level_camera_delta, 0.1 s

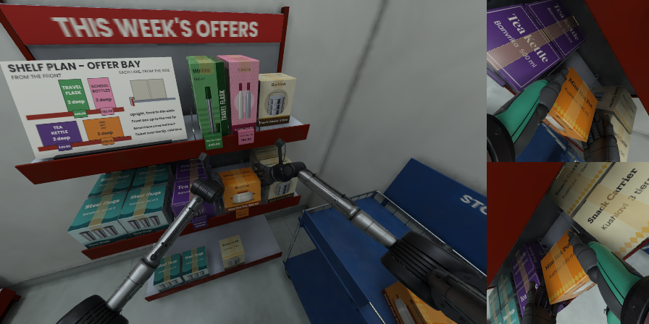R 8 463 502, -94 34 6, 27 63 73, 30, tips 55 104 74, 27 144 97, 5 154 102, -17 145 97, -40 123 85. L -34 465 480, 73 35 58, 65 -63 -44, 28, tips 56 -104 74, 27 -141 100, 4 -154 102, -17 -145 97, -39 -123 85. Base. Head 0 36. Camera 1427, 0 61 79, 100 0 0

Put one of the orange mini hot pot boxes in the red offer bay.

R496500500497499499499t501500500i500499501m500500500r499499500l500501499 L503497504497500498500t499500500i500497496m500501501r500500499 B500500500
